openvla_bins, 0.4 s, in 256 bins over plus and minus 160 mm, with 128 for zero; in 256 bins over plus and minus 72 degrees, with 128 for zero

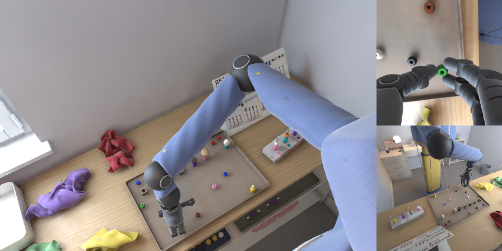R -51 382 1216, 5 60 80, 31 76 -58, 8, tips 0 -14 177, 15 16 178, -15 16 178. Base. Camera 1258, -6 -61 -79

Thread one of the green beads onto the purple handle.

148 105 124 128 128 128 0 128 128 128 128 128 128 128 128 128 128 128 128
